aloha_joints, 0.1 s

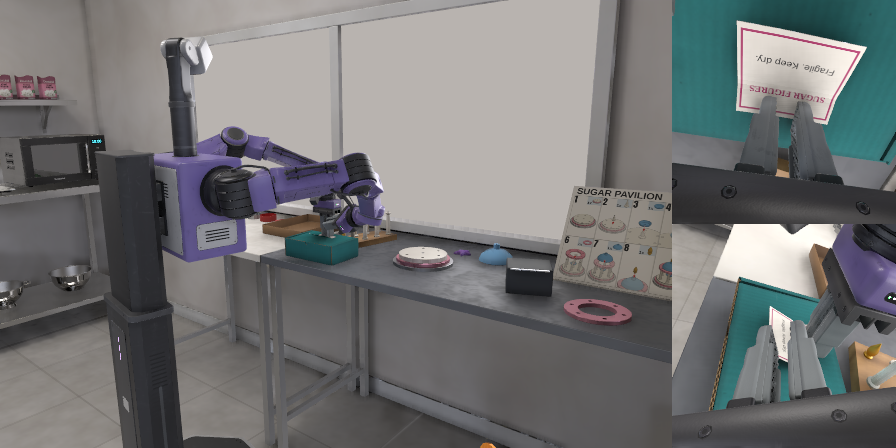R joints 100 26 53 79 35 -52 48, 556 38 132, -5 95 -30, 84 20 50, 13. L joints 112 12 46 67 -30 -78 71, 607 114 80, 0 0 -100, -20 98 0, 15. Torso joints 703. Base. Camera -519 -1343 505, 61 76 -21, 78 -63 -2
[1.950, 0.213, 0.795, 1.165, -0.518, -1.363, 1.243, 0.16, 1.751, 0.455, 0.929, 1.384, 0.616, -0.906, 0.836, 0.14, 0.703, 0.000, 0.000, 0.000]

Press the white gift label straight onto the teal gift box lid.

[1.950, 0.230, 0.818, 1.179, -0.530, -1.387, 1.263, 0.16, 1.871, 0.565, 0.891, 1.452, 0.604, -0.994, 0.933, 0.14, 0.703, 0.000, 0.000, 0.000]
